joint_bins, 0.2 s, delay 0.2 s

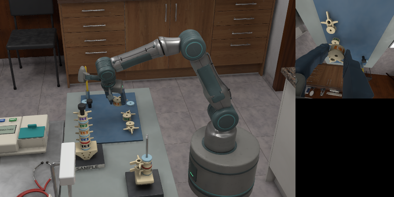R joints 1 20 90 -25 78 114, 543 -108 1014, -12 -41 -91, 95 -30 1, 43. Torso joints 34. Base. Camera 614 1538 2044, -12 -84 -53, -99 14 0

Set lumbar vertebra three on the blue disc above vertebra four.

117 114 138 127 125 109 96 128 128 128 128
